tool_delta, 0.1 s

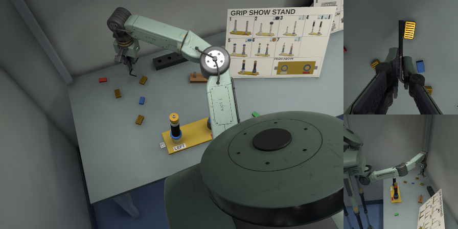R -225 955 754, -1 100 -1, 94 1 -34, 5. Base. Camera 1893, -5 88 48, 100 6 0

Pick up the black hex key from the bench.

R553536500500501468495 B500500500
